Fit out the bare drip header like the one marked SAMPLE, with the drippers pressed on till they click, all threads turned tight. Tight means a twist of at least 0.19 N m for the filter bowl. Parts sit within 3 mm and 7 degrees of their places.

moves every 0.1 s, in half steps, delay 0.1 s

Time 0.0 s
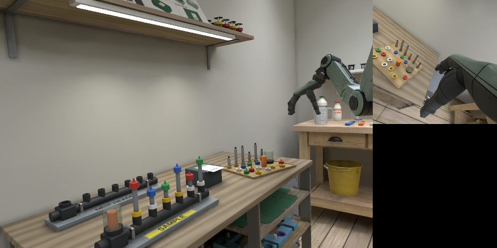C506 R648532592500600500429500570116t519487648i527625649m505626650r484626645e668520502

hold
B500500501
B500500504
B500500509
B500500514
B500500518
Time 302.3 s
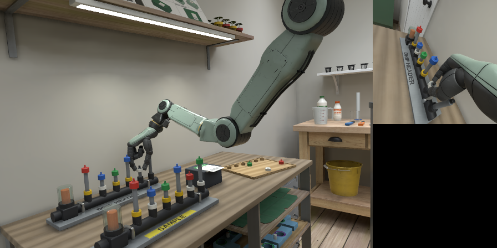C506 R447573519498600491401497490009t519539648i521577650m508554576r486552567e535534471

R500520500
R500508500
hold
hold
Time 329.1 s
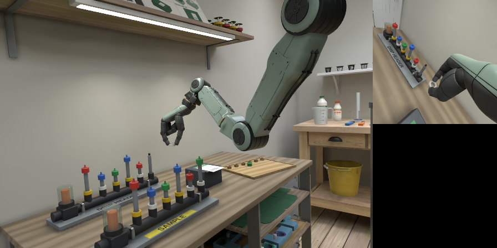C506 R478550536495600492403497526009t519538648i521577650m508554576r486551568e549539474

R402492474502500502500
R430514482
R461532489
R484526496
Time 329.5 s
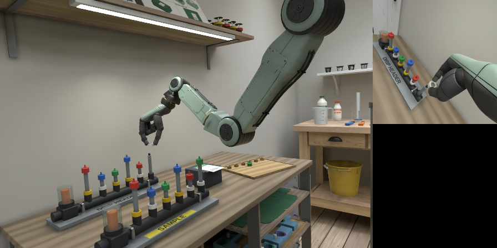C506 R458549530495600492403497525009t519538648i521577650m508554576r486551568e538535473

hold
hold
hold
hold
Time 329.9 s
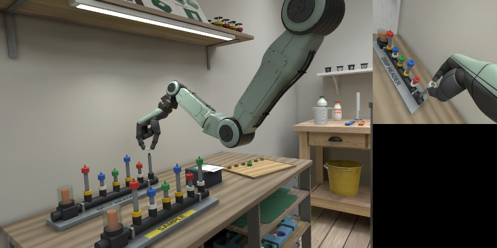C506 R456552530495600493403497526009t519538648i521577650m508554576r486551568e538535472

hold
hold
R502502500
hold
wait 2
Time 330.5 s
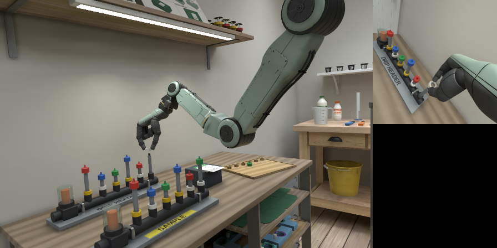C506 R456553530494600493403496526009t519538648i521577650m508554576r486551568e538536472

R502504498
R504510498
R502516500
R500518500
R500522500
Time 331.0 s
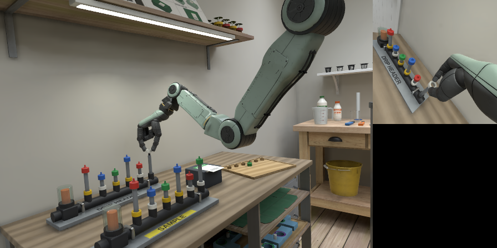C506 R456555530494600493403496526009t519538648i521577650m508554576r486551568e539536471

R500530500
R500546500
R500564500
R500570500
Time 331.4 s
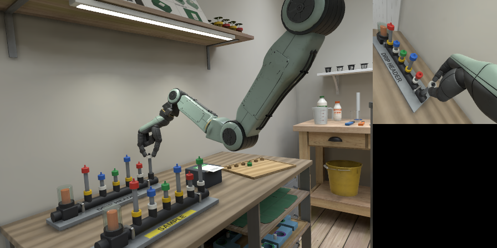C506 R456562530494600493403497526009t519538648i521577650m508554576r486551568e541538470

R500566500
R500548498
R500524498
R500508500
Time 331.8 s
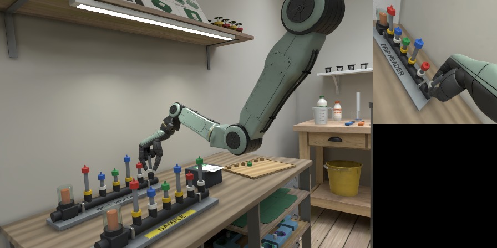C506 R456576530495600492403497526009t519538648i521577650m508554576r486551568e543541467

hold
hold
R500500500500498500500t501506499i501493498
R500500500500496500500t500502500i500498500
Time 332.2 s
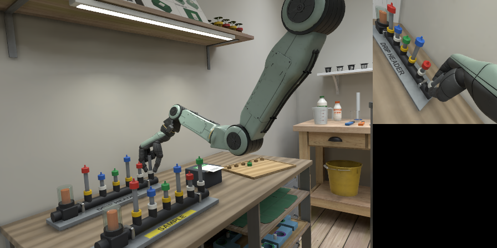C506 R456577530494600493403496526009t519538648i521577650m508554576r486551568e543541467

Rt500500499i500501500
R500500500500502500500t500500499
R500500500500504500500t500499500i500501500
R502496500i500501500
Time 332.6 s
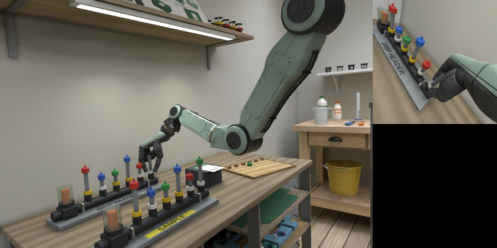C506 R456577530494600493403496524011t519537648i520579650m508554576r486551568e543541467

R507476507500502500500t500497500i499503500
R518458520500506498500
R537460545500516498500t500496500i500501500m500499505r500498504
R557472567500522498500m500499507r500497507
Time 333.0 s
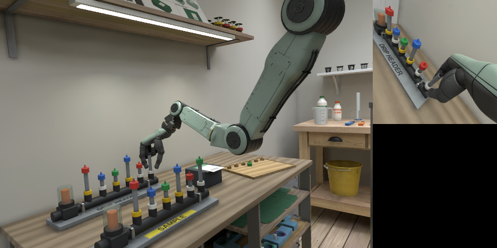C506 R458572532495600493404497528015t519534648i520582650m508554576r486551568e543540468

R565484578502526498500t500497501m500500507r500497508
R567490580502526498500m500500503r500499507
R569494581500526498500m500498505
R569494579502528498500m499499506r500501503
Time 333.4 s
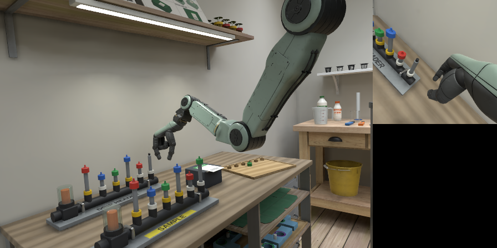C506 R472568548494600495411497545018t519531649i520582650m508553583r486548577e548539473

R574494573502528498500
R581494568502526498500
R586494558502526498500m500501501
R591498547502526496500
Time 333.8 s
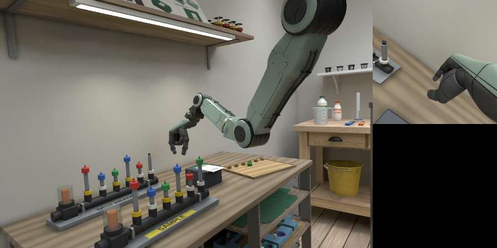C506 R489567565494600496422498563018t519530649i520582650m508552589r486549579e553538478

R596500537502526496500
R599500530502528498500
R602498526502528498500
R602500524502526496500
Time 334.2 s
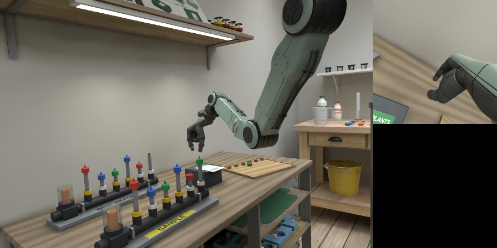C506 R510566575495600499437498577018t519530649i520582650m508552589r486549580e561540478

R602500524500526496500
R602500524500526498500
R600500526500526498500
R600500526502526496500
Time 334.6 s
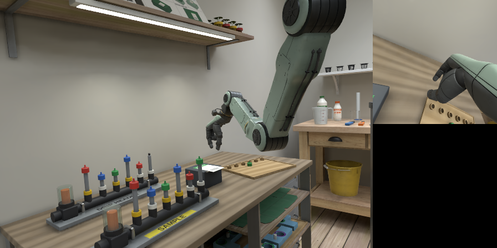C506 R533566580496600500454498589018t519530649i520582650m508552589r486549580e569542477

R600500524502526496500
R602502524500528496500
R600506526500528498500
R596516525502526498500
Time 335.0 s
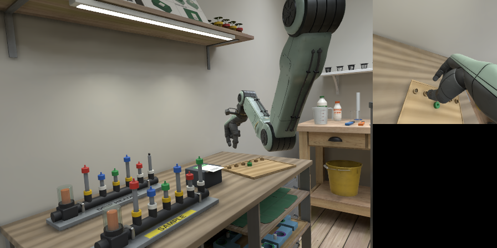C506 R556566586498600502473498596018t519530649i520582650m508552589r486549580e576542478

R580542519502520496500
R561566515502516496500
R533572508
R510562501500502500500
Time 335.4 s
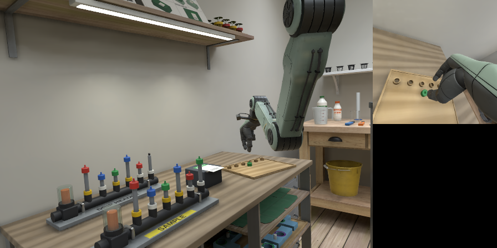C506 R574575591499600503490497599018t519530649i520582650m508552589r486549580e581543477

R498538498
hold
R498500500
hold
